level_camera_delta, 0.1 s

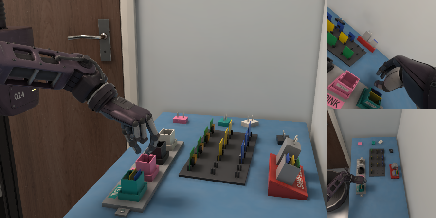R -46 298 700, 20 98 -4, 93 -20 -32, 12, tips 12 27 104, 20 52 106, 5 52 105, -8 35 51, -18 33 46. Base. Camera 400, 0 29 96, 100 2 0

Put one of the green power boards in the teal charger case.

R542495538499500503501t500500500i500500500m500500500r500498502l500500503 B500500500
